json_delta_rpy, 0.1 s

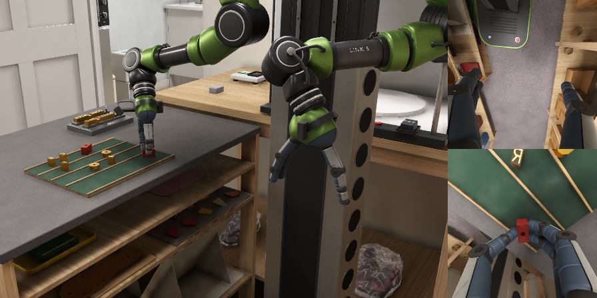R 157 -375 47, 0 0 -100, -55 -84 0, 13, tips 0 -14 145, 12 16 147, -12 15 147. L 224 190 139, 0 0 -100, 0 100 0, 126, tips 0 75 145, 12 -74 147, -12 -74 147. Base. Camera 955 643 533, -69 -63 -36, -68 74 0

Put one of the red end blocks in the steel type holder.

{"right": {"position": {"x": -2.8, "y": -6.1, "z": 11.1}, "rotation": {"roll": 0.0, "pitch": 0.0, "yaw": -2.5}, "grip": 0.00}}
